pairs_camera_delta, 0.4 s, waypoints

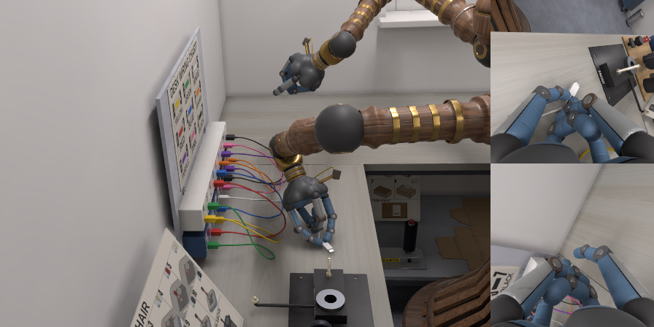R 117 -249 1899, -64 40 66, 59 80 9, 0, tips 0 27 136, 17 0 179, 0 -26 93, -17 0 178. L 212 205 1534, 37 90 -24, 26 -35 -90, 0, tips 0 -27 137, 11 -7 176, 0 26 94, -11 -7 176. Base. Camera 962, -6 -87 -49

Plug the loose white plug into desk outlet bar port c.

R: position x=+0 y=+0 z=+1 thumb thumb_x=+0 thumb_y=+8 thumb_z=-16 index index_x=+0 index_y=+0 index_z=+0 middle middle_x=+0 middle_y=+1 middle_z=+16 ring ring_x=+0 ring_y=+0 ring_z=-1 | L: position x=-10 y=-21 z=-6 rotation rx=+0.5 ry=+9.3 rz=+5.5 thumb thumb_x=+0 thumb_y=-7 thumb_z=-15 index index_x=-20 index_y=-3 index_z=-14 middle middle_x=+0 middle_y=-1 middle_z=+15 ring ring_x=+18 ring_y=+1 ring_z=-13 | base forward=+0 left=+0 turn_left=+0.0
